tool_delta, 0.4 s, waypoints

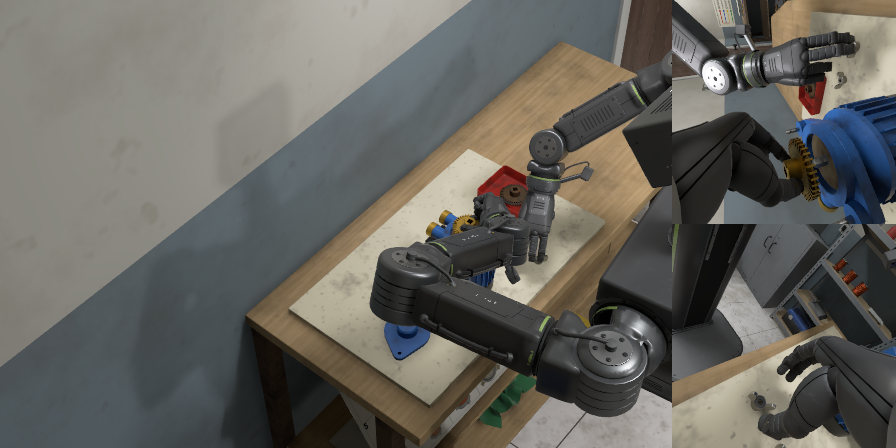R 308 1564 1384, 0 100 0, -31 0 -95, 46, tips 13 10 105, 20 68 105, 5 69 105, -8 34 55, -18 33 50. L 166 1437 1338, -62 61 49, -61 0 -79, 9, tips 13 -22 104, 13 -51 105, 5 -38 53, -8 -35 47, -18 -35 43. Base. Camera 1623, -4 73 68, 100 6 0

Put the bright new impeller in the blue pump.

R500500500500500500499t500500500i500501500m500501500r500500500l500500499 L501500502500500500491t501486496i502514495m500501501r500500500l500500500 B500500500
